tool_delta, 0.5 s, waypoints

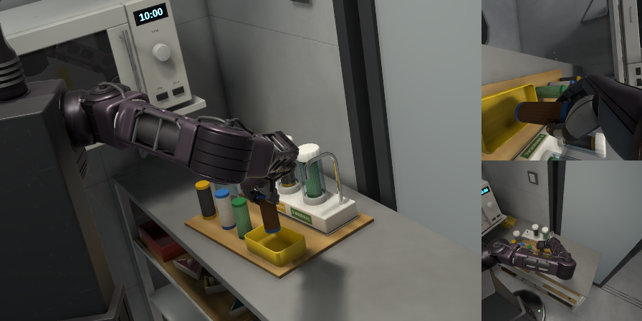R -75 700 1334, 25 86 44, -87 0 49, 29, tips 13 18 104, 18 60 105, 3 59 106, -11 53 102, -24 55 92. Base. Camera 845, -8 41 91, 98 18 0

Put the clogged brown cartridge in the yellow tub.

R523500546500499500485t501515496i500491498m500494499r500500500l500500500 B500500500
